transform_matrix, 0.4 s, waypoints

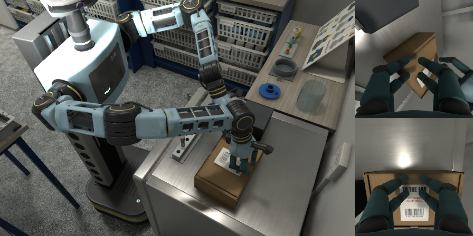R 651 -120 99, 23 -5 -97, -22 -98 0, 19, tips 19 -18 131, 19 18 131, -19 18 131, -19 -18 131. L 579 -3 106, 51 -42 -75, 58 -48 66, 16, tips 18 16 131, 19 -16 131, -19 -16 131, -19 16 131. Base. Camera 630 -587 855, -26 59 -76, 94 35 -5
right matrix: 0.948 -0.222 0.228 0.651 -0.215 -0.975 -0.054 -0.120 0.234 0.003 -0.972 0.099; gripper: 0.019; thumb: 0.019 -0.018 0.131; index: 0.019 0.018 0.131; middle: -0.019 0.018 0.131; ring: -0.019 -0.018 0.131
left matrix: 0.636 0.583 0.506 0.579 0.772 -0.479 -0.419 -0.003 -0.002 0.656 -0.754 0.106; gripper: 0.016; thumb: 0.018 0.016 0.131; index: 0.019 -0.016 0.131; middle: -0.019 -0.016 0.131; ring: -0.019 0.016 0.131
base: 0.000 0.000 0.000

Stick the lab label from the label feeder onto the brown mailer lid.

right matrix: 0.895 -0.227 0.384 0.607 -0.208 -0.974 -0.092 -0.102 0.395 0.003 -0.919 0.096; middle: -0.019 0.022 0.133; ring: -0.019 -0.025 0.133
left matrix: 0.644 0.580 0.499 0.587 0.765 -0.487 -0.422 0.007 -0.002 0.653 -0.757 0.094; index: 0.019 -0.017 0.131; ring: -0.019 0.015 0.131
